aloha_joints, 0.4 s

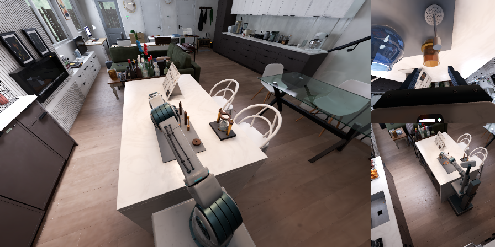R joints -15 62 -18 53 5 25 16, 892 60 124, 67 -10 -73, 14 99 -1, 75. Torso joints 605. Base. Head -19 42. Camera 3 123 713, 70 -24 -67, -32 -95 0
[-0.253, 1.088, -0.316, 0.918, 0.085, 0.438, 0.284, 0.68, 0.605, 0.000, 0.000, 0.000, -0.329, 0.740]

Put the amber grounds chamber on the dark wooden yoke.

[-0.250, 1.096, -0.313, 0.911, 0.086, 0.436, 0.283, 0.68, 0.605, 0.000, 0.000, -0.001, -0.330, 0.740]
